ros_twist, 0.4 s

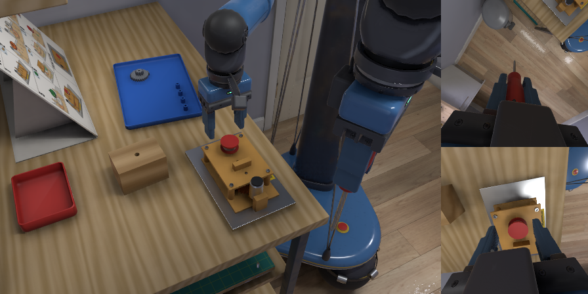R 425 -196 116, 0 0 -100, -73 69 0, 60. L 695 51 362, 6 -2 -100, -96 26 -7, 27. Base. Camera 1045 14 723, -66 -23 -72, -34 94 0

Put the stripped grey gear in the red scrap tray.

right_twist: {linear: {x: -0.136, y: -0.211, z: -0.026}, angular: {x: 0.00, y: 0.00, z: 0.00}}
right_gripper: {position: 0.042}
left_twist: {linear: {x: 0.000, y: 0.000, z: 0.000}, angular: {x: 0.00, y: 0.00, z: 0.00}}
left_gripper: {position: 0.000}
cmd_vel: {linear: {x: 0.000, y: 0.000}, angular: {z: 0.000}}
